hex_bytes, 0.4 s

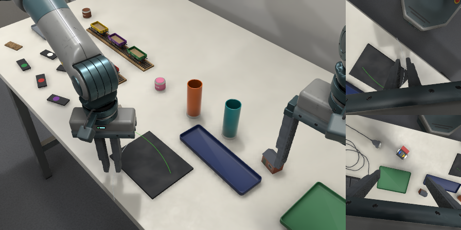R 227 492 356, 0 100 0, -72 0 69, 128. L -146 696 556, 1 100 0, -100 1 3, 16. Camera 737, 0 69 72, 100 1 0

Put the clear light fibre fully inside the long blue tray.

8007FF8008008008000008038078A37E2801801DFF
